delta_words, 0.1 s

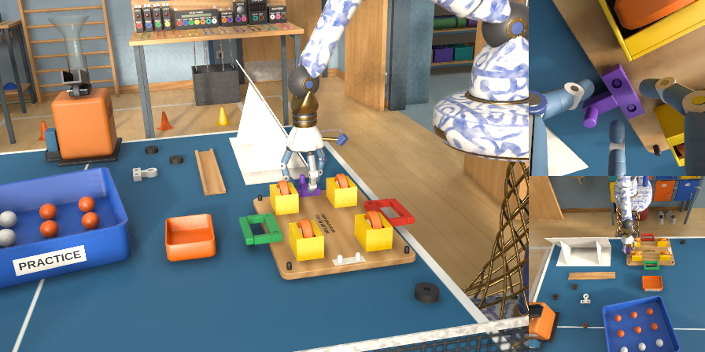R 79 521 1241, 1 100 -1, -73 0 -68, 53, tips 0 -35 146, 30 17 146, -30 17 147. Base. Camera 566, -2 37 93, 100 5 0

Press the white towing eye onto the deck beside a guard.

R up 35t500500500i500500500m500500500 B500500500
